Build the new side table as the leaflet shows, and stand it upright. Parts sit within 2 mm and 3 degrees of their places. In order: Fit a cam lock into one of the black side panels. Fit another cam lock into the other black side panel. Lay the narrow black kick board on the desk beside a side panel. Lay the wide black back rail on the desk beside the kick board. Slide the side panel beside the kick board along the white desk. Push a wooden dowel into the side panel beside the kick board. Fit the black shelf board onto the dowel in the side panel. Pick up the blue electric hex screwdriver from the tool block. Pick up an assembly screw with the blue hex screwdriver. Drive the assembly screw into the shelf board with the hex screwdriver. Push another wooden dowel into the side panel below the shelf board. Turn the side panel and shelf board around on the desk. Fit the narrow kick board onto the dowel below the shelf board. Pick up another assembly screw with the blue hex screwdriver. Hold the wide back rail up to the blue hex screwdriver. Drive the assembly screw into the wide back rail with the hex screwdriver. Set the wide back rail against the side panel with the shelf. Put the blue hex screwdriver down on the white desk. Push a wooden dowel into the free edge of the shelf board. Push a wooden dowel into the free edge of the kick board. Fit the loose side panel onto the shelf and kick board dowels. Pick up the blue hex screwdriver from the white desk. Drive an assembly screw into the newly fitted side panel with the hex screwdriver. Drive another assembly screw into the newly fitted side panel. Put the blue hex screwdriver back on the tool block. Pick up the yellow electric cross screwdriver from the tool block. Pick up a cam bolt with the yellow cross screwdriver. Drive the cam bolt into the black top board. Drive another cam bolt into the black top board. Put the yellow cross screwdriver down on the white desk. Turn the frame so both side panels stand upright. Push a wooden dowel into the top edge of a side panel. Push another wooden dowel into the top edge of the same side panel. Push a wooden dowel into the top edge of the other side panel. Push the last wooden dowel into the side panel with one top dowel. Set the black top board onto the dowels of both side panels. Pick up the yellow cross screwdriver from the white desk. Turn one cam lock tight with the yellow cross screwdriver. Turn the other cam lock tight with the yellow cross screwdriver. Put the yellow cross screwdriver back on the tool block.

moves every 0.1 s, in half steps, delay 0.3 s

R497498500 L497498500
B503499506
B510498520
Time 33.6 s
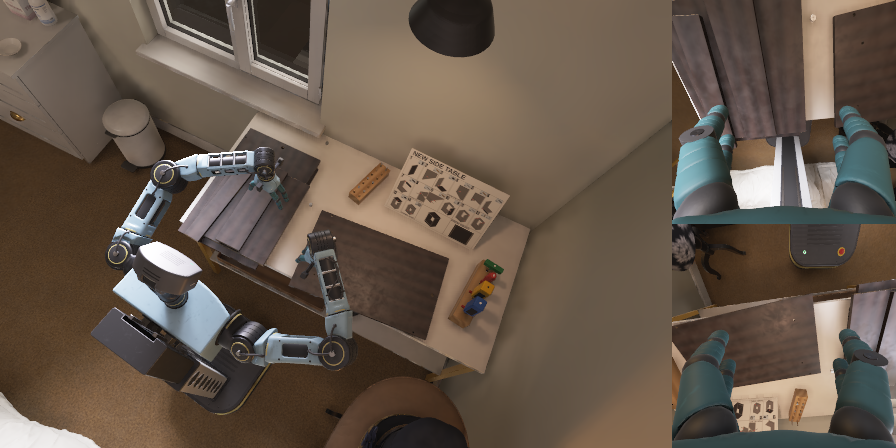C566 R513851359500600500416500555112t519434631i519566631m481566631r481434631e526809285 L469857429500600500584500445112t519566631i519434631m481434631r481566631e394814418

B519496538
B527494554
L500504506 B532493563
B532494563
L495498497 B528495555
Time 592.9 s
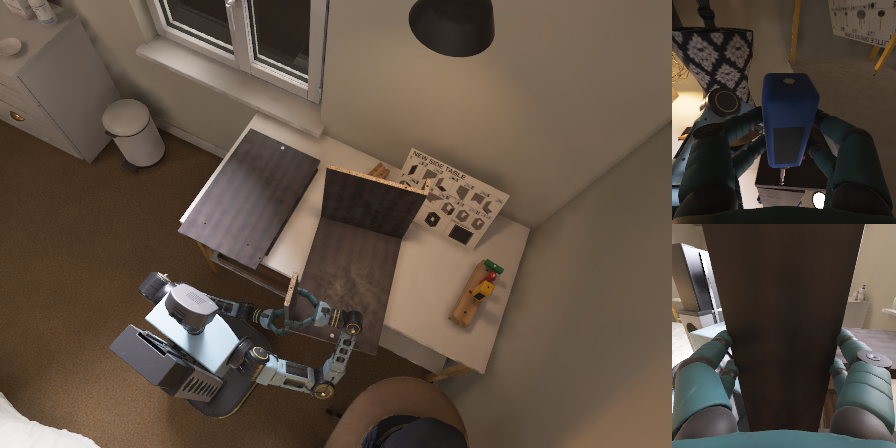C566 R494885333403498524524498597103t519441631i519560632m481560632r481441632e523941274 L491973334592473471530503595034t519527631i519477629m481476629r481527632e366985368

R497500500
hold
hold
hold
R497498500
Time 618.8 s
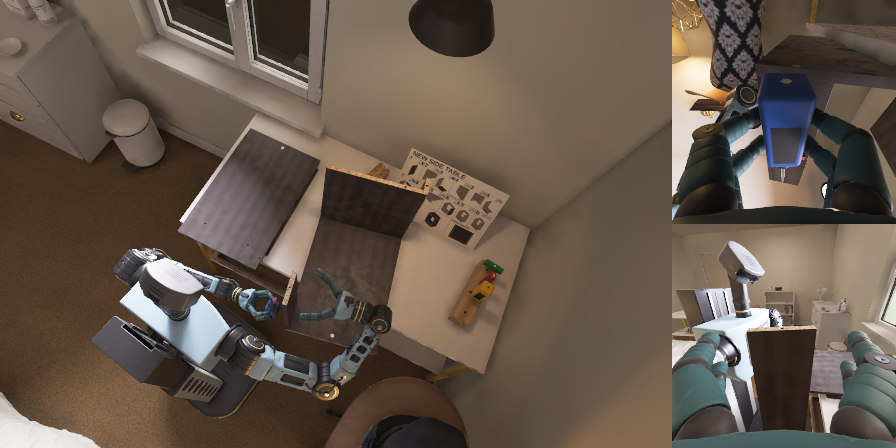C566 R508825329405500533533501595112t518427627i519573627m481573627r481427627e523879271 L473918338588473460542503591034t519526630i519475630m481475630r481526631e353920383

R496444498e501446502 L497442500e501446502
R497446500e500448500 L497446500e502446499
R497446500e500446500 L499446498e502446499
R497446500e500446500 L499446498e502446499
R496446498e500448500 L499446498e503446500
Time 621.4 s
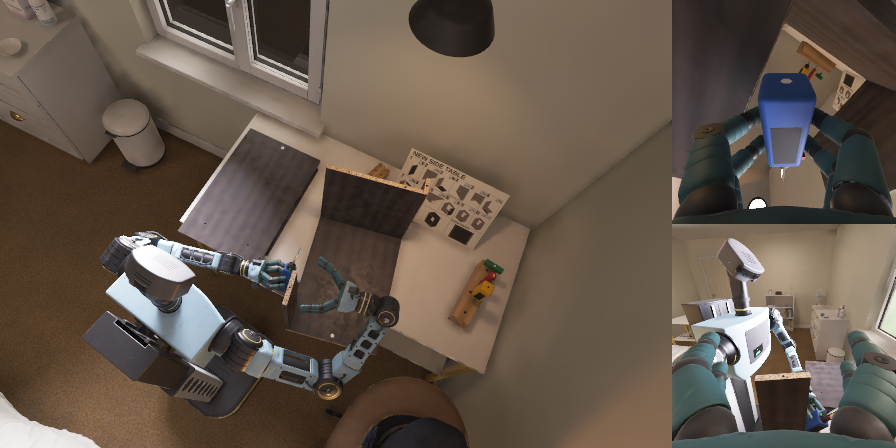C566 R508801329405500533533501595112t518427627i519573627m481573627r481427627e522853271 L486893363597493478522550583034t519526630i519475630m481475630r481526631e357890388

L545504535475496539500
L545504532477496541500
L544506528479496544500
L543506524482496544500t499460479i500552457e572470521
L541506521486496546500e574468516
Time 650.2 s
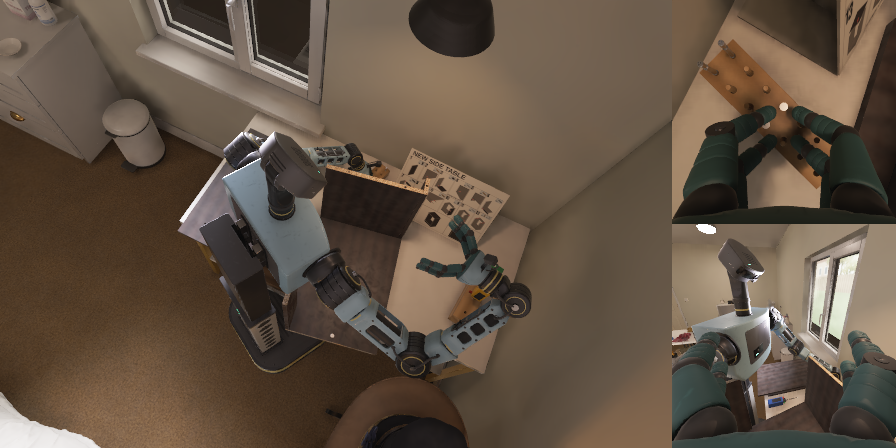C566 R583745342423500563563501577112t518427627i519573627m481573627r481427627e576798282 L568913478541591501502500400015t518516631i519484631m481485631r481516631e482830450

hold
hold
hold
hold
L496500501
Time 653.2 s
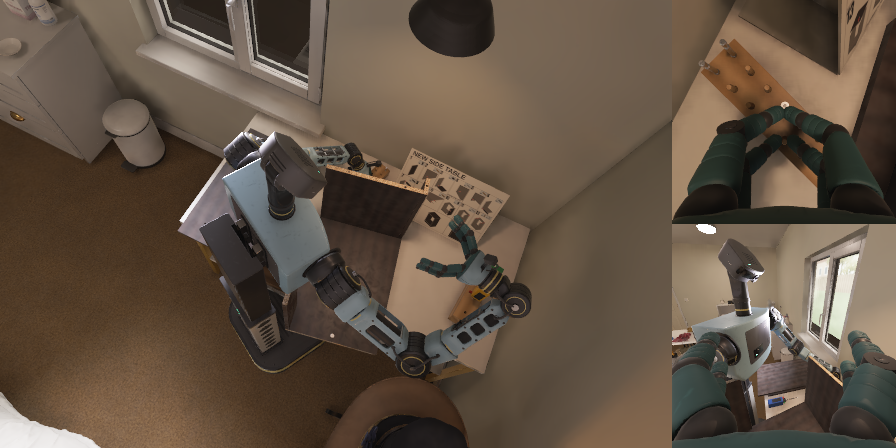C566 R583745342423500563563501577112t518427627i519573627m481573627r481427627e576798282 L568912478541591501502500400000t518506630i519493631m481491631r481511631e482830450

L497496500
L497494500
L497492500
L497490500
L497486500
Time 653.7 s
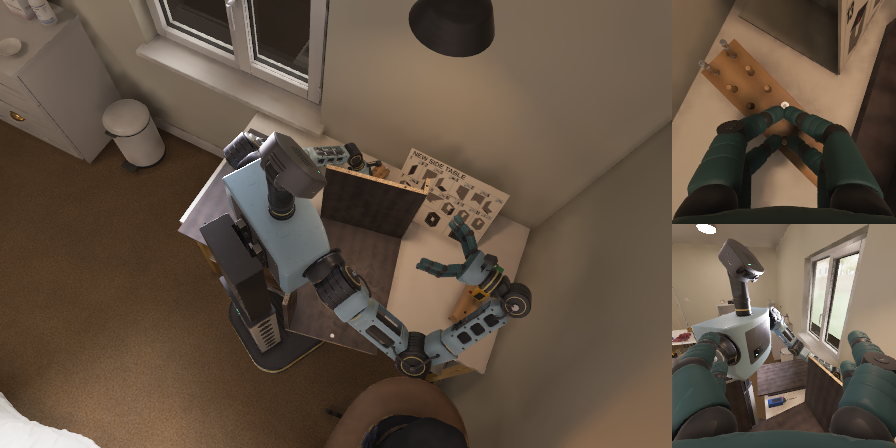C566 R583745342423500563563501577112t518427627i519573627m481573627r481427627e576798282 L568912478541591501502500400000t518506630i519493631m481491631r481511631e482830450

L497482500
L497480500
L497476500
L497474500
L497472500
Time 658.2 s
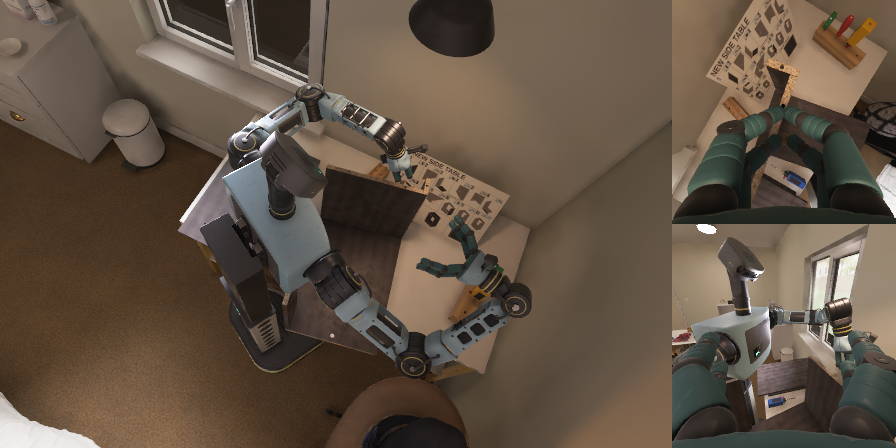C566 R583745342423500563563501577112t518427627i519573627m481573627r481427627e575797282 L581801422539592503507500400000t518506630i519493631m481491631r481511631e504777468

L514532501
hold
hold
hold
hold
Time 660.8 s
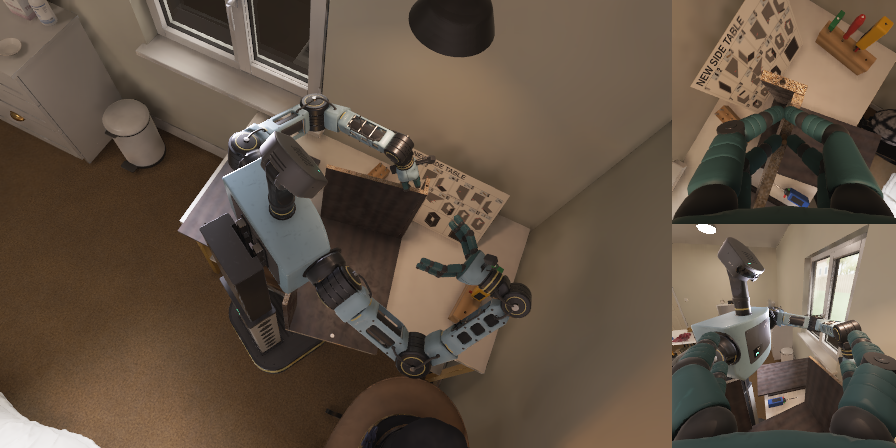C566 R583745342423500563563501577112t518427627i519573627m481573627r481427627e575797282 L590816423541591503507500400000t518506630i519493631m481491631r481511631e506784464

L498506501
hold
L496504501
hold
hold
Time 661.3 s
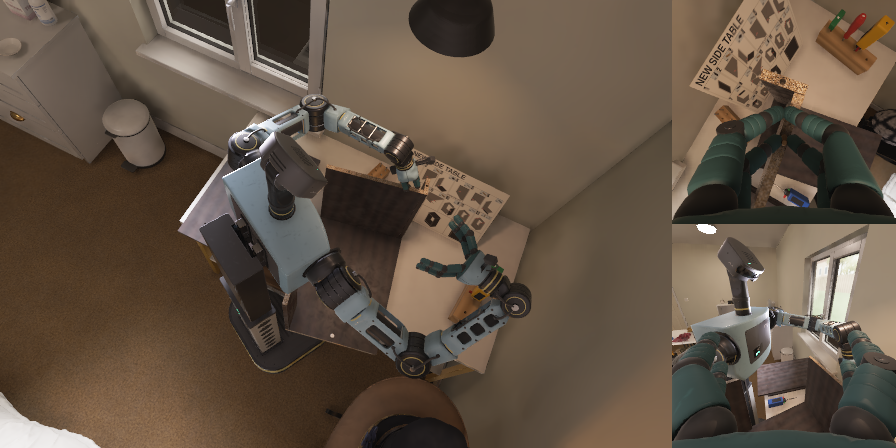C566 R583745342423500563563501577112t518427627i519573627m481573627r481427627e575797282 L590817423540591503507500400000t518506630i519493630m481491631r481511631e506785464

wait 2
Lt500499500m500505498r500495498
Lt500502500i500499500m500501499r500498499
Lt500506501i500494501m500497500r500502500
Lt500507501i500493501m500496500r500503500
Lm500496500r500503500
hold
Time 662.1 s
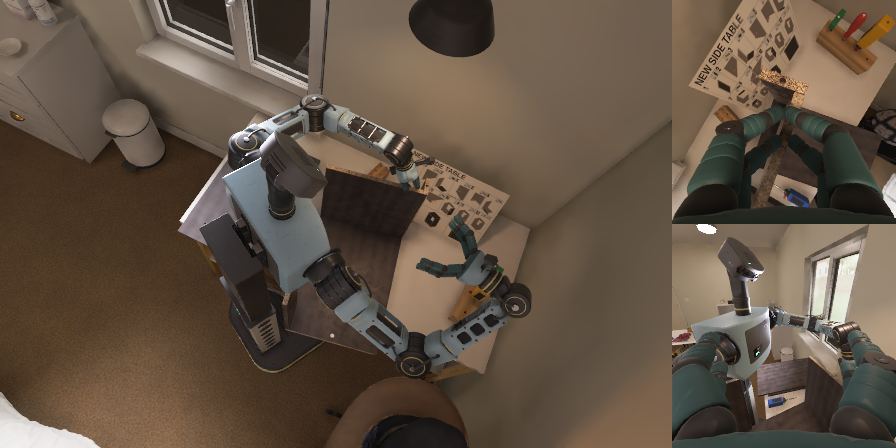C566 R583745342423500563563501577112t518427627i519573627m481573627r481427627e575797282 L590817423540591503507500400000t518507631i519493630m481490631r481511631e506785464

Lr500501500
L497498500
L497496500
L497492500
L497482500
L496466501e506476500
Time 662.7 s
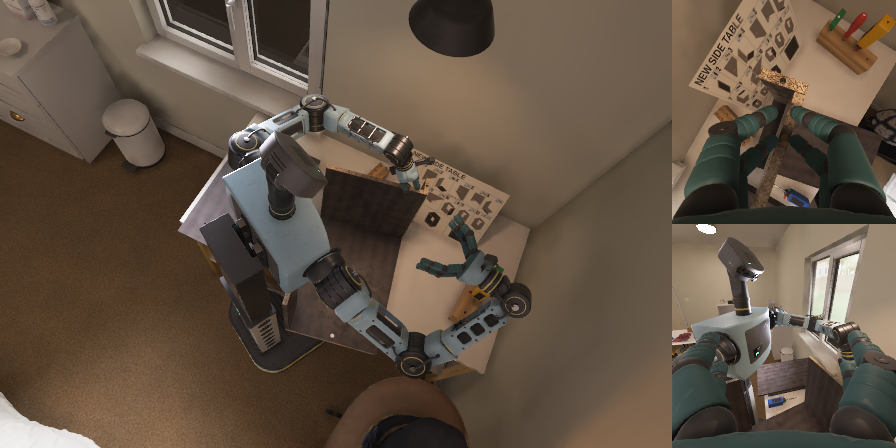C566 R583745342423500563563501577112t518427627i519573627m481573627r481427627e575797282 L590818423540591503507500400012t518514632i519486631m481486631r481514631e506785464

L497464505e506474500
L498472510e501486502
L499486517e498496501
L498496520e494502505
L495500519e497498505
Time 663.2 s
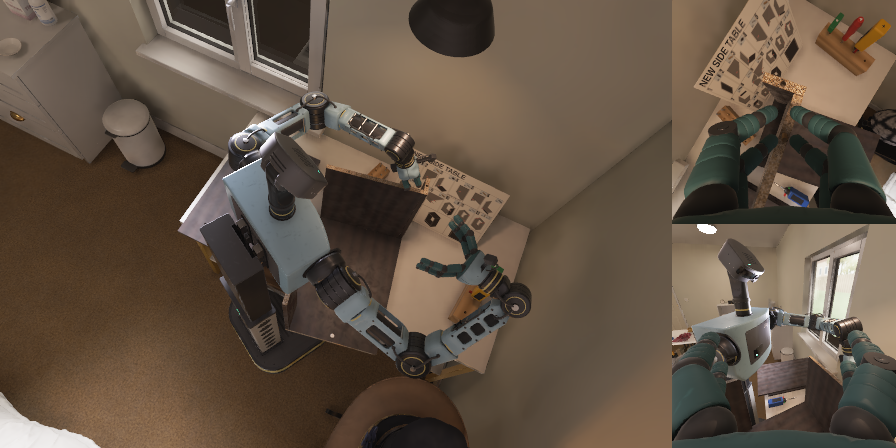C566 R583745342423500563563501577112t518427627i519573627m481573627r481427627e576798282 L590813424540591503507500400012t518514632i519486631m481486631r481514631e507782465

L495502512
hold
hold
L497500500
hold
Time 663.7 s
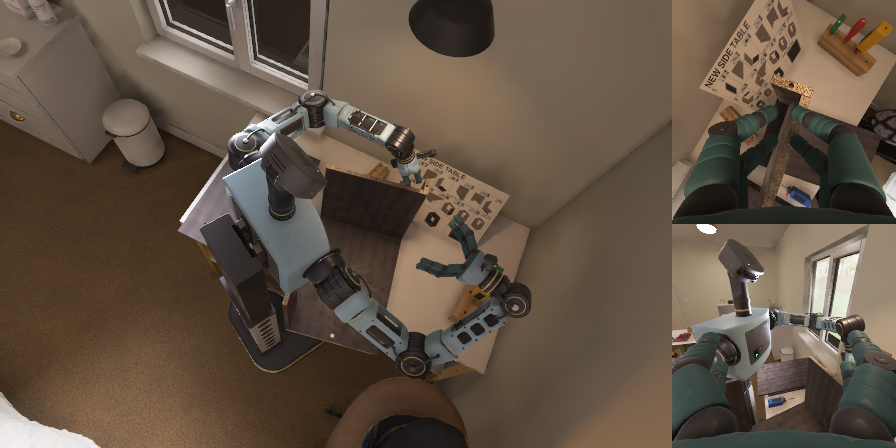C566 R583745342423500563563501577112t518427627i519573627m481573627r481427627e576798282 L590812427541591503507500400012t518514632i519486631m481486631r481514631e506782466

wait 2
L496502501
L496504501
L496508501
L496510501
L497514503
L497516503
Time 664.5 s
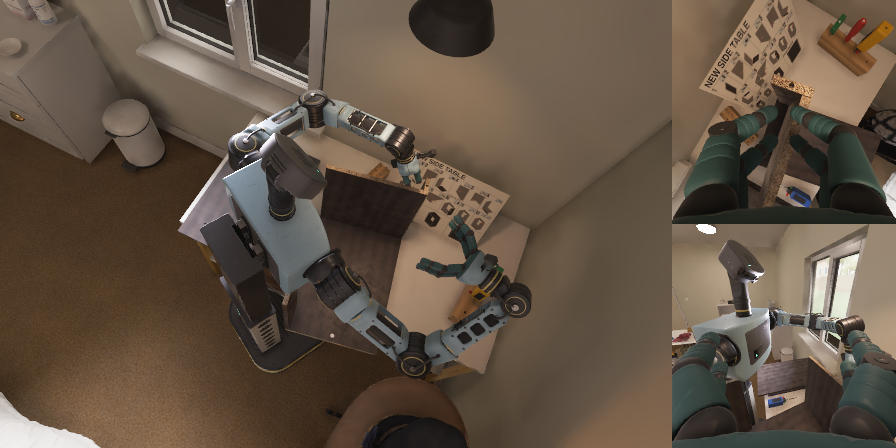C566 R583745342423500563563501577112t518427627i519573627m481573627r481427627e576798282 L590813427541591503507500400012t518514632i519486631m481486631r481514631e506782466

L497518503
L497520503
L498522504
L498524504r500502502
L498526504
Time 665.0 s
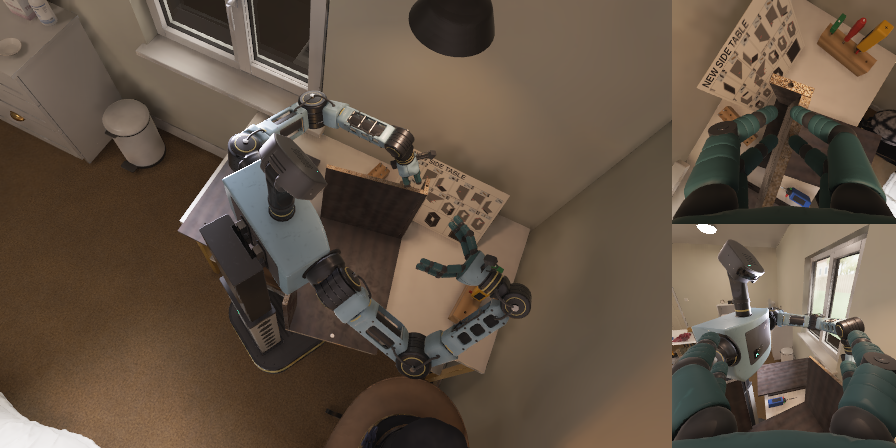C566 R583745341423500563563501577112t518427627i519573627m481573627r481427627e576798282 L590814426541591502507500400012t518514632i519486631m481486631r481513630e505783466

L498528504r500503503
L500532506r500504503
L498534507r500505504
L499536508r500506504
L499536508r500507505
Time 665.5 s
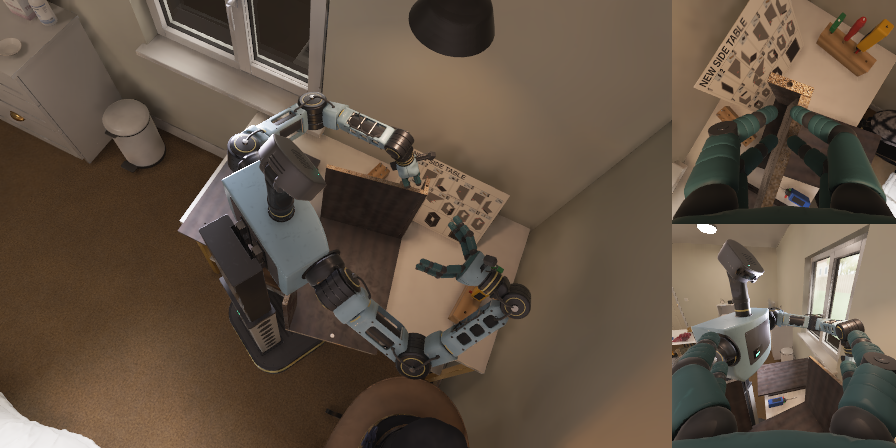C566 R583745341423500563563501577112t518427627i519573627m481573627r481427627e576798282 L591816426541591502507499400012t518514632i519486631m481486631r481511629e505784466

L499538508r500508505
L499542508r500509506
L501544510r500510506
L499546511r500511507
L499544511r500513507
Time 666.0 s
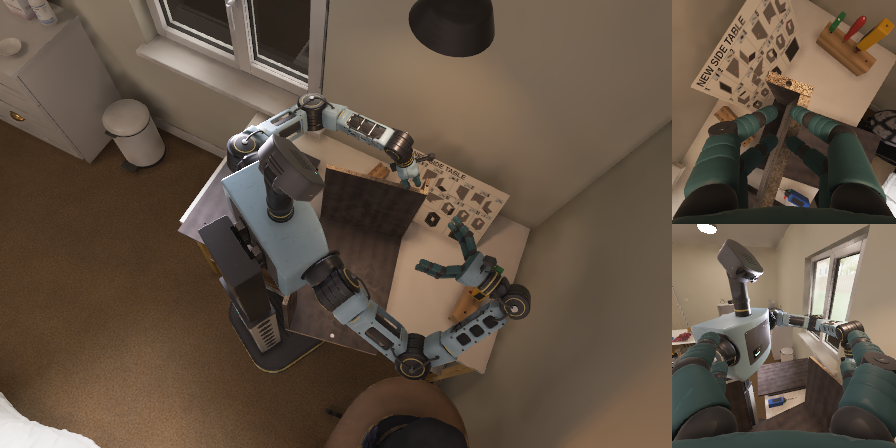C566 R582745341423500563563501577112t518427627i519573627m481573627r481427627e576798282 L591817426541591502507498400012t518514632i519486631m481486631r481510629e505785466

Lr500514507
Lr500515508
Lr500516508
Lr500517508
Lr500518508
L501528510r500519508
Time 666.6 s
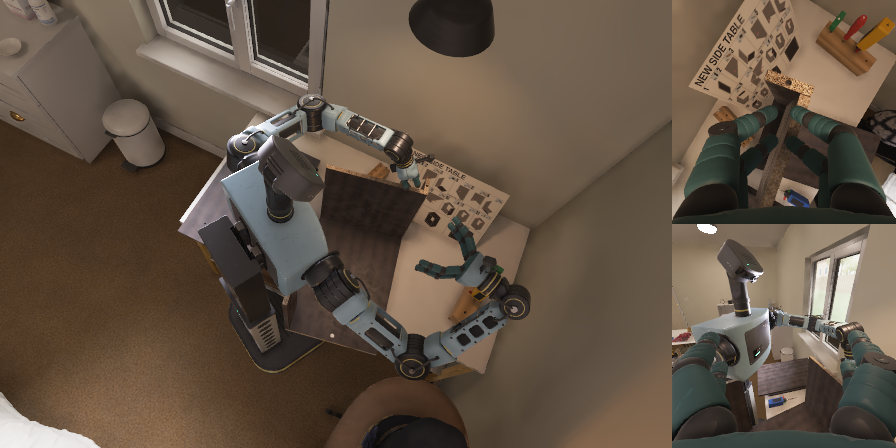C566 R582745341423500563563501577112t518427627i519573627m481573627r481427627e576798282 L591818426541591501507498400012t518514632i519486631m481486631r481509629e505785466

L501506510r500520508
L499484508r500520507
L501466504r500519506
L502460499
L496464495r500495498
Lr500487495
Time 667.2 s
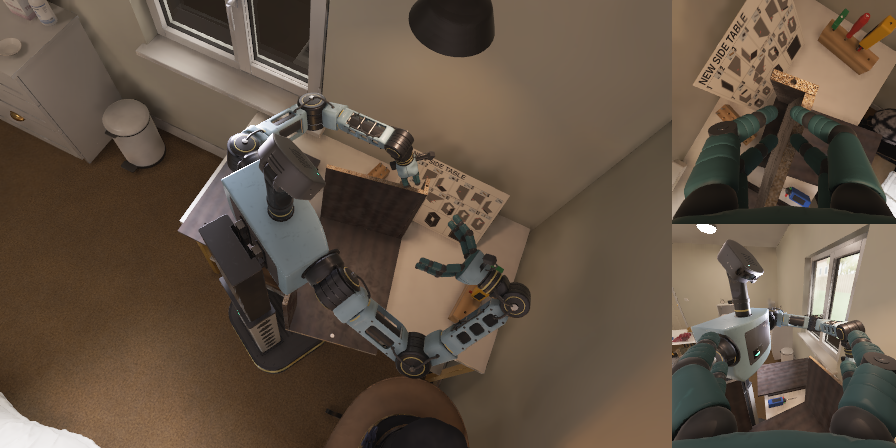C566 R583745342423500563563501577112t518427627i519573627m481573627r481427627e576798282 L590817427539592502507499400012t518514632i519486631m481486631r481520635e505785466

Lr500487495
hold
Lr500496498
hold
hold
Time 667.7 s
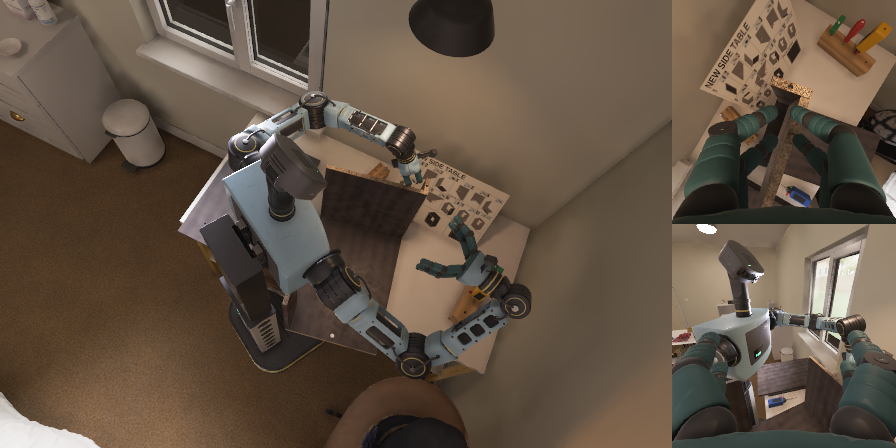C566 R583745341423500563563501577112t518427627i519573627m481573627r481427627e576798282 L591812427541591503507500400012t518514632i519486631m481486631r481517632e506782465

L507498520496500498500t500502500i500499500m500499500r500501500
L514502545490502498500e491498511
L520524574487502497500
L516552591486502499500i500499500
L505582593490500498500
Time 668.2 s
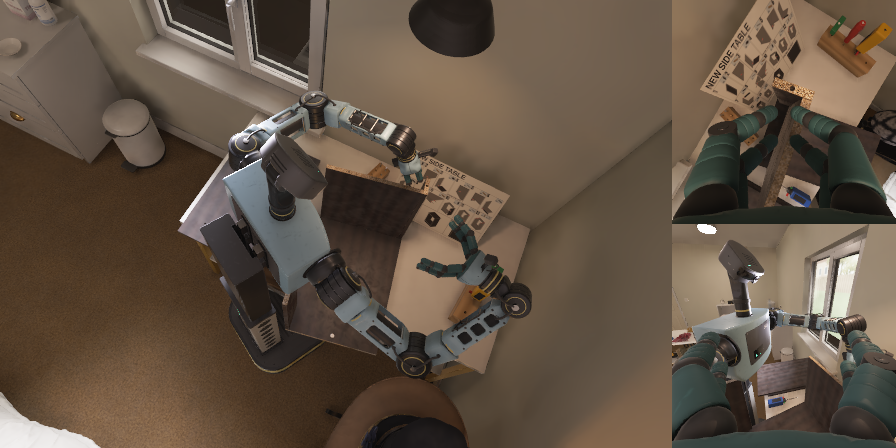C566 R583745341423500563563501577112t518427627i519573627m481573627r481427627e576798282 L592812428541591502507499400013t518515632i519485631m481485631r481515631e506782465

L492600587493500498500
L482614578
L474620569
L469622563502500499500
L465624558503500497500e455542514
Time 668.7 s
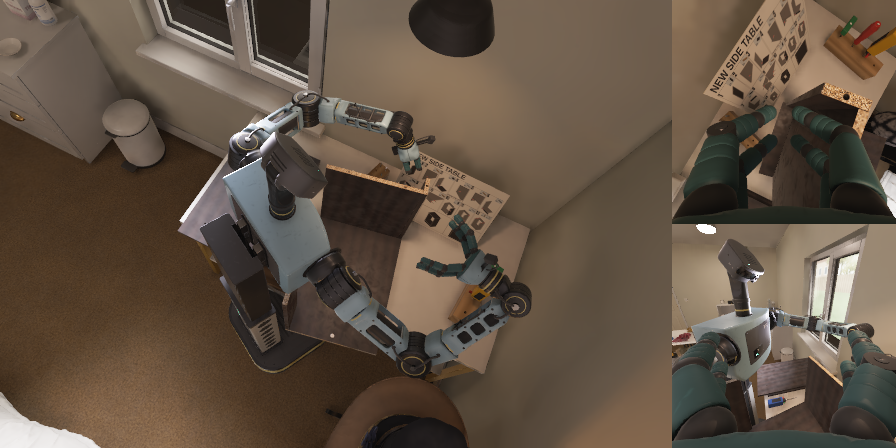C566 R583745342423500563563501577112t518427627i519573627m481573627r481427627e576798282 L594825445541591495506491401015t518516632i519484631m481485631r481515631e500788470

L461626553504500499500
L459626550504500499500
L453628547504500499500
L454628544506502500500
L451626541506502500500
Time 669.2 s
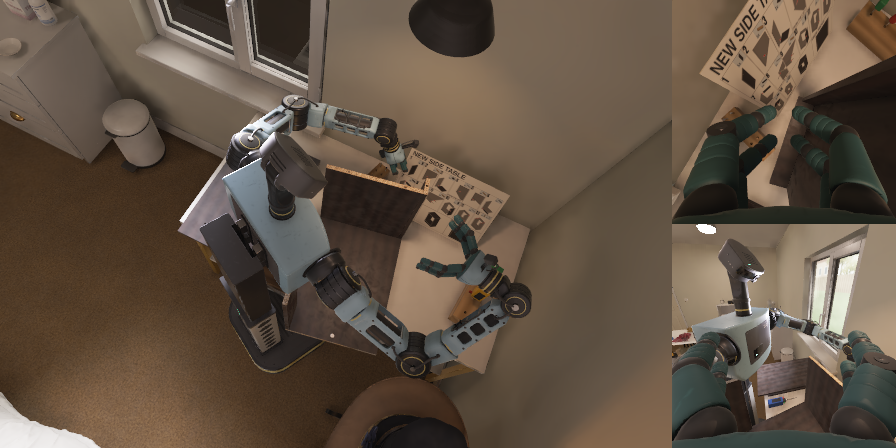C566 R583745342423500563563501577112t518427627i519573627m481573627r481427627e575797282 L588850458542591495506492400015t518516632i519484631m481485631r481515631e490798473

L451626541506502500500
L448626538506502500500e475536489
L449626535506502500500
L450616531507502502500
L455604527506502500500
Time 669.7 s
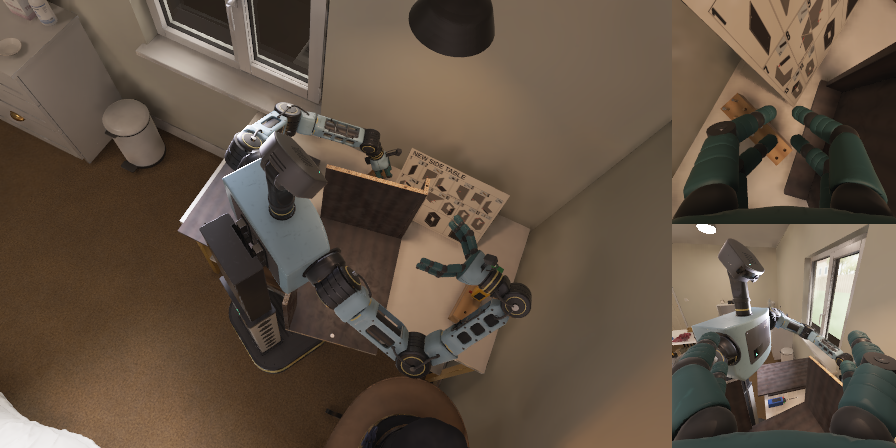C566 R583745342423500563563501577112t518427627i519573627m481573627r481427627e575797282 L579876466541591498505496400015t518516632i519484631m481485631r481515631e483807473

L470586520506502500500
L485572513
L497560505
L504552502
L504534499
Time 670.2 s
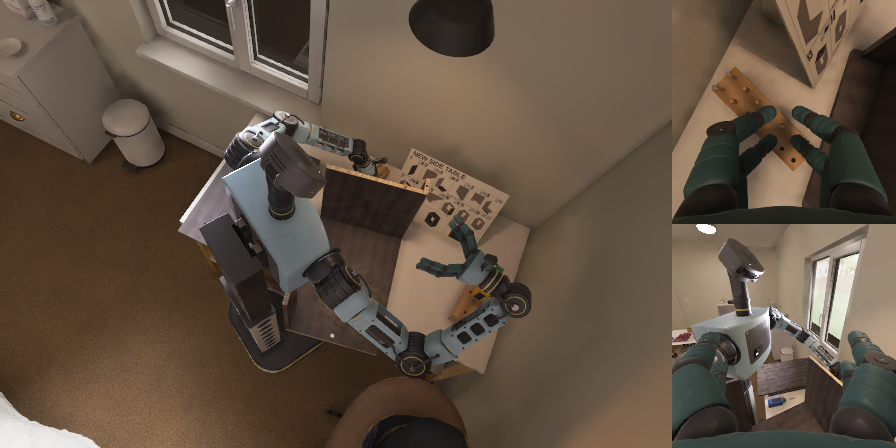C566 R583745342423500563563501577112t518427627i519573627m481573627r481427627e575797282 L571899472541591501503499400015t518516632i519484631m481485631r481515631e480814469

L503518500
hold
hold
hold
hold
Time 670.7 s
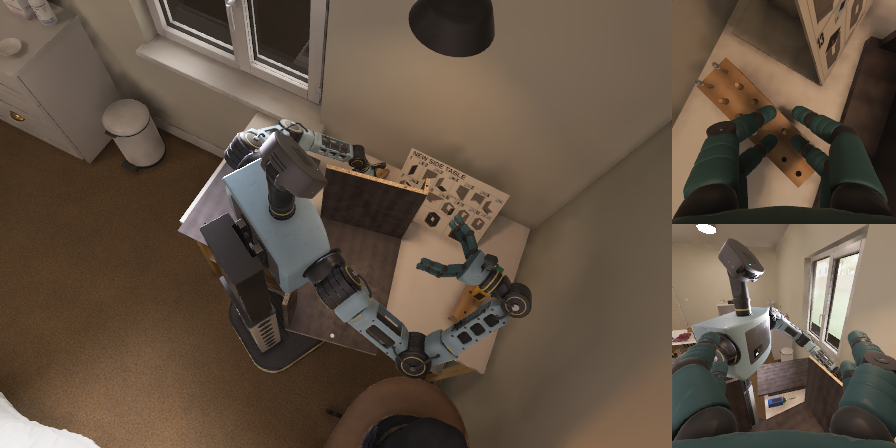C566 R583745342423500563563501577112t518427627i519573627m481573627r481427627e575797282 L572907473540591501503500400015t518516632i519484631m481485631r481515631e484818464

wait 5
L497500500
L500506500
L502510499
L504512499
L504512499
L503512500500498500500
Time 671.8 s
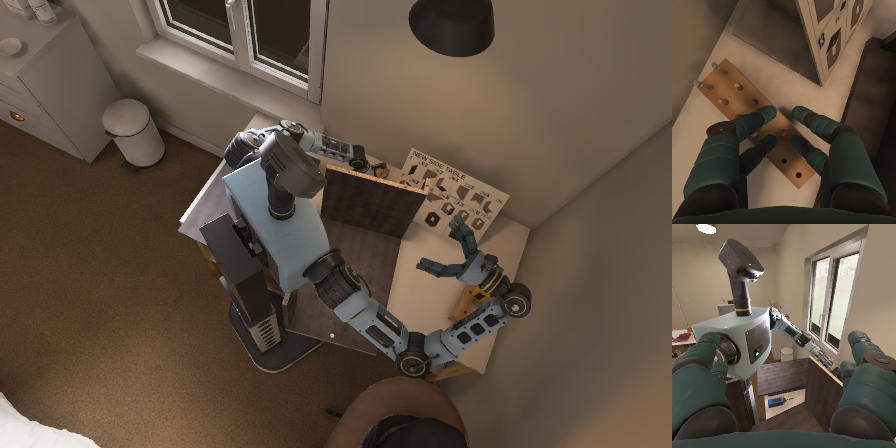C566 R583745342423500563563501577112t518427627i519573627m481573627r481427627e575797282 L572908473541591501503500400015t518516632i519484631m481485631r481515631e484818463

L500512500
L499510498
L497510500
L497508500
L497508500
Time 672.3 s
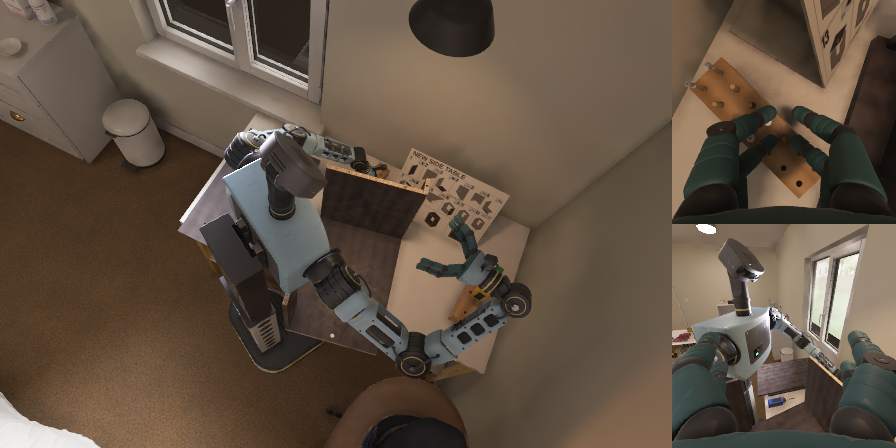C566 R583745342423500563563501577112t518427627i519573627m481573627r481427627e575797282 L573911473540591501504500400015t518516632i519484631m481485631r481515631e487819460

L497508500
L497508500
L497508500
L497498500
hold
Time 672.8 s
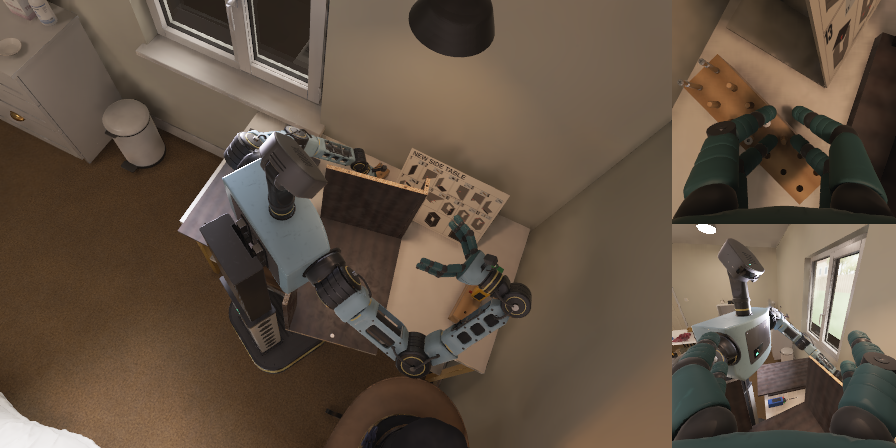C566 R583745342423500563563501577112t518427627i519573627m481573627r481427627e575797282 L574913473540591501504500400015t518516632i519484631m481485631r481515631e489820459

hold
hold
Lm500499500
hold
hold
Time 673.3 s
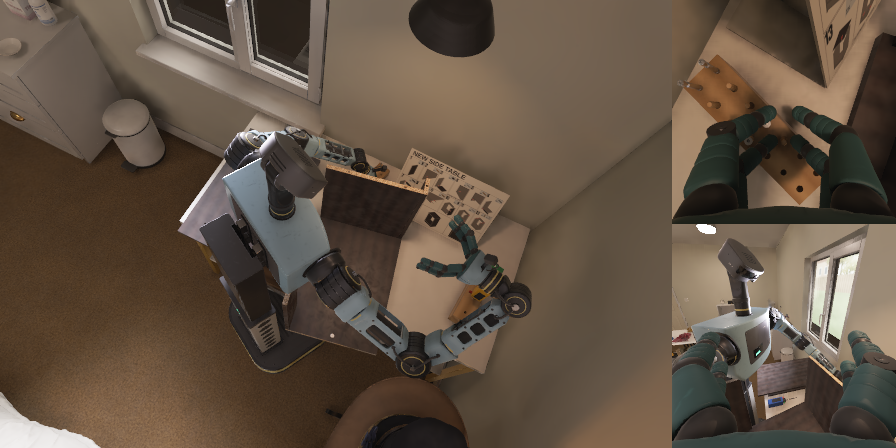C566 R583745342423500563563501577112t518427627i519573627m481573627r481427627e576797282 L574913473540592501504500400015t518516632i519484631m481485631r481515631e489820458

L497496500
hold
hold
hold
Lt500494500i500506500m500505500r500494500
hold
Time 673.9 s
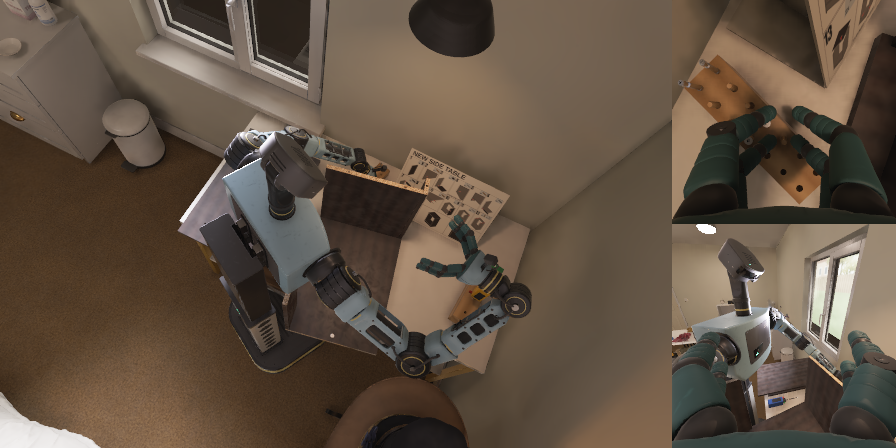C566 R583745342423500563563501577112t518427627i519573627m481573627r481427627e575797282 L574912473540591501504500400015t518516632i519484631m481484631r481516631e488820459

Lt500494500i500506500m500505500r500494500
Lt500493500i500506500m500505500r500494500
Li500506500m500503500r500497500
Lt500498499i500503499m500503499r500496499
Lt500496497i500507496m500509496r500490496
Lt500498498i500504497m500506497r500494497
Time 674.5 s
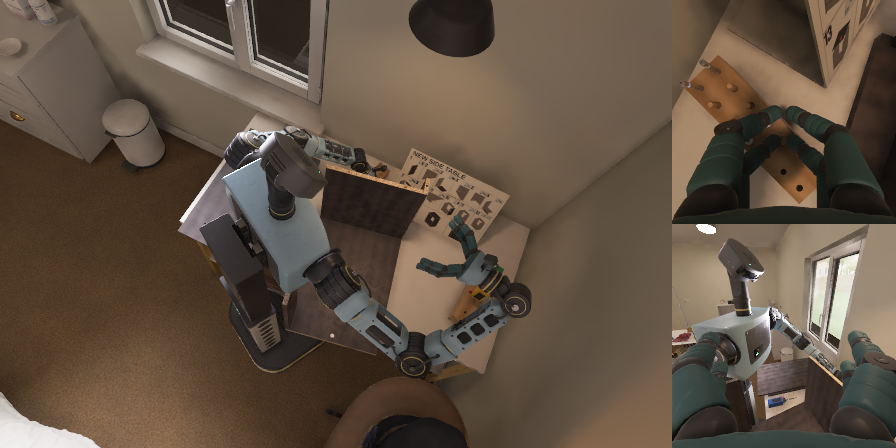C566 R583745342423500563563501577112t518427627i519573627m481573627r481427627e575797282 L574912473540591501504500400001t518508632i519491631m481489632r481510632e488820459

L497500500i500503498
hold
Lm500505498
hold
hold
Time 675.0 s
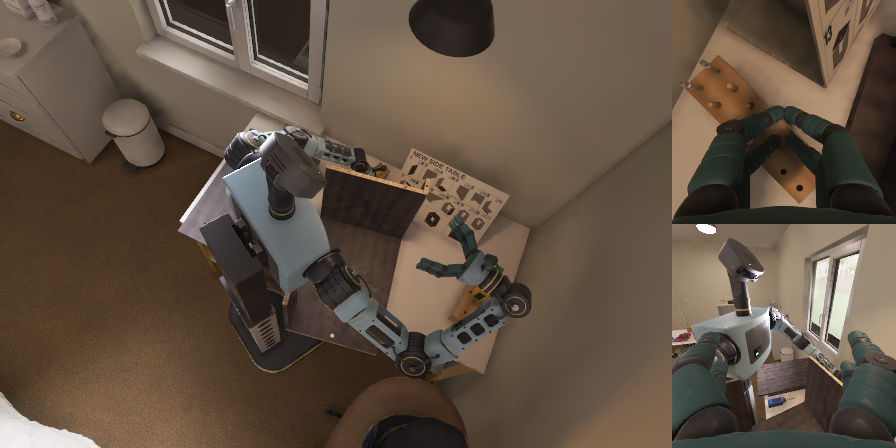C566 R583745342423500563563501577112t518427627i519573627m481573627r481427627e575797282 L574912473540591501504500400000t518506631i519493630m481489631r481509632e488820459

hold
L497498500
L497496500
L496490501
L496486501
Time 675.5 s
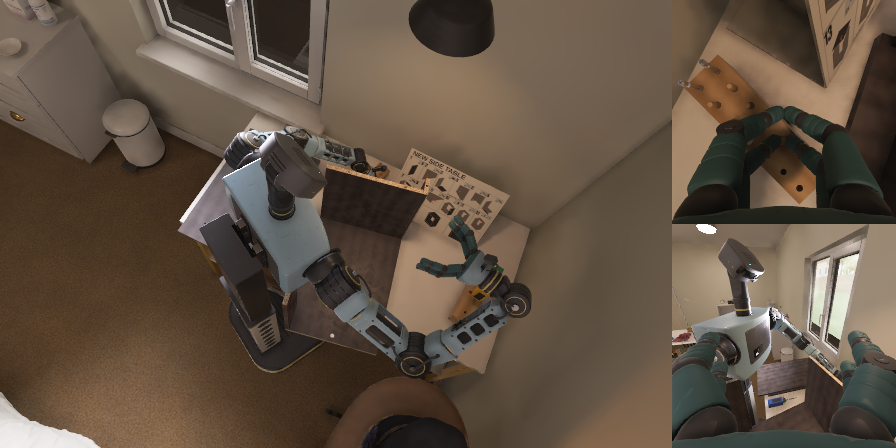C566 R583745342423500563563501577112t518427627i519573627m481573627r481427627e575797282 L574912473540591501504500400000t518506631i519493630m481489631r481509631e488820459

L496480501
L499476498
L497472500
L497468500
L497466500
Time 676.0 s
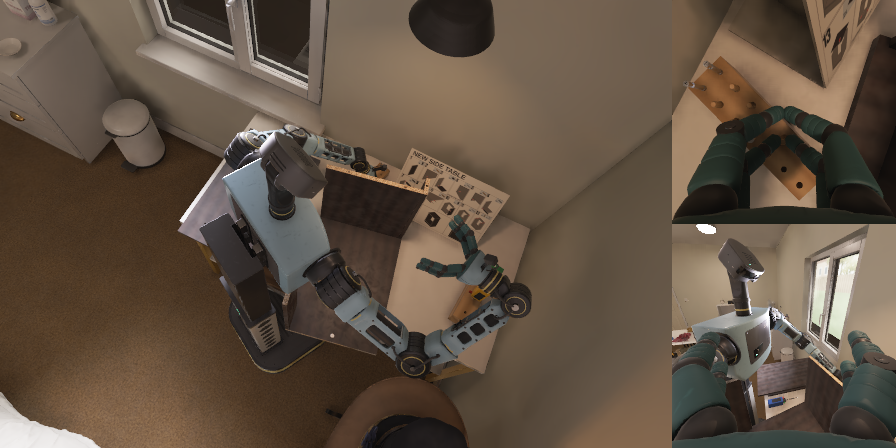C566 R583745342423500563563501577112t518427627i519573627m481573627r481427627e575797282 L573911473540591501504500400000t518506631i519493630m481489631r481509631e487819460

L497466500
L497476500
L497486500
hold
hold
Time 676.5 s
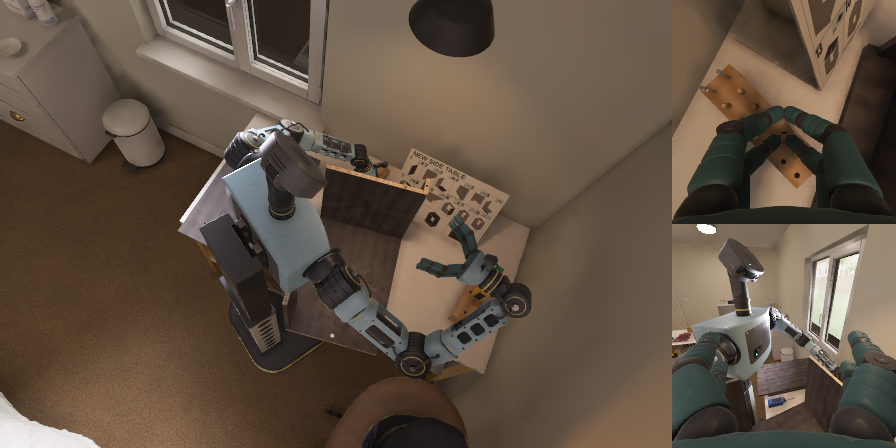C566 R583745342423500563563501577112t518427627i519573627m481573627r481427627e575798282 L574905473540591502504500400000t518506631i519493630m481489631r481509631e484817464

hold
L499474496
L504448489
L509416482
L514394476e490462535
L517378473
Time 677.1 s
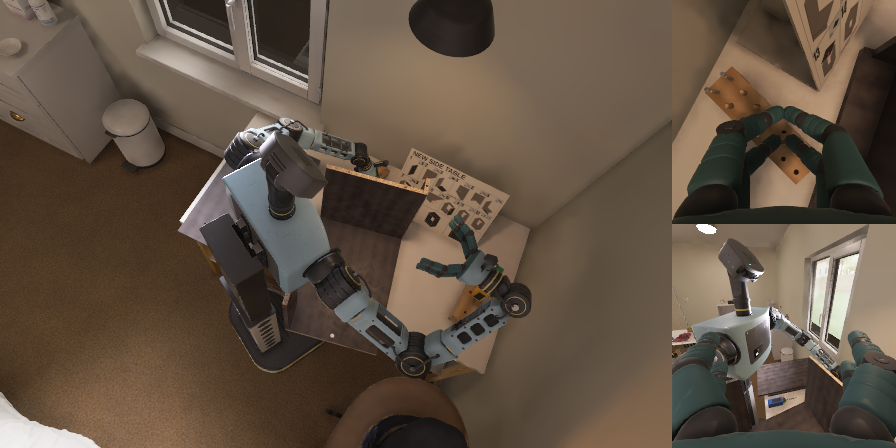C566 R583745342423500563563501577112t518427627i519573627m481573627r481427627e575798282 L574903473540592501504500400000t518506631i519493630m481489631r481509631e483817465

L518368469
L519364466
L520362465
L520364465500500500500e518454516
L523362462e527452511
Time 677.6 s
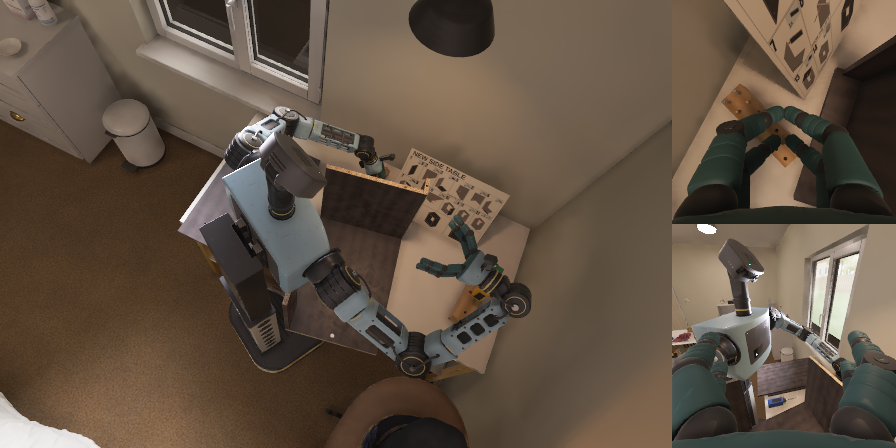C566 R583745342423500563563501577112t518427627i519573627m481573627r481427627e575798282 L577882468541591502504500400000t518506631i519493630m481489631r481509631e481810472

L523364459e536452506
L525364458e540454501
L525366455498498501500e546454496
L527366454e552450490
L529370450e555448485
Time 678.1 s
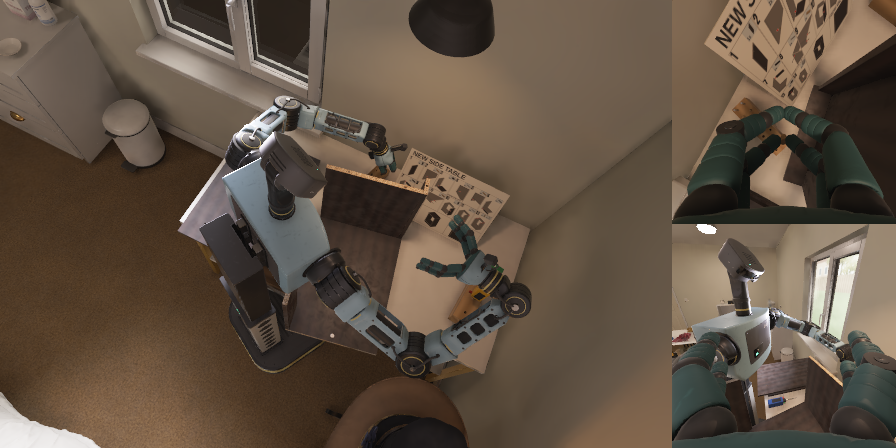C566 R583745342423500563563501577112t518427627i519573627m481573627r481427627e575797282 L581854461541591502504501400000t518506631i519493630m481489631r481509631e484801475

L532370447
L535376442
L538380437
L543388427500498500500
L550400419
